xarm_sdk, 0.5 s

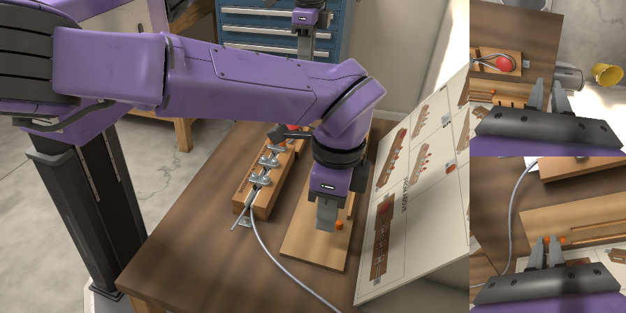R 576 -125 57, 0 0 -100, -4 100 0, 12. L 424 278 142, 0 0 -100, 1 100 0, 20. Base. Camera 623 -520 472, -36 71 -60, 91 42 -5
right.set_servo_cartesian([576.1, -124.8, 57.4, 179.9, 0.3, -178.0])
right.set_gripper_position(109)
left.set_servo_cartesian([423.8, 278.4, 142.5, -180.0, 0.1, 179.3])
left.set_gripper_position(182)
base.move(0.0, 0.0, 0.0)

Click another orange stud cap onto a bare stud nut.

right.set_servo_cartesian([469.9, -29.6, 78.8, 179.8, 0.0, -178.0])
right.set_gripper_position(2)
left.set_servo_cartesian([423.6, 279.0, 142.6, -180.0, 0.1, 179.3])
